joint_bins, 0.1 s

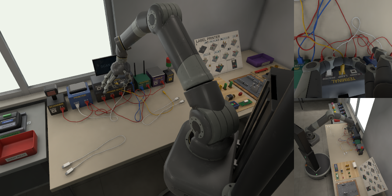R joints 39 49 9 79 -10 61 -103, 642 -315 135, 13 15 -98, 63 75 20, 0, tips 0 -11 158, 30 95 176, 0 8 160, -30 95 176. Torso joints 797. Base. Camera 54 460 816, 35 -69 -63, -90 -44 -2

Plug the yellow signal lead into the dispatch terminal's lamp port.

127 134 128 123 128 127 129 0 128 129 128 128 128 128 128 128 128 128 128 128 128 128 128 128
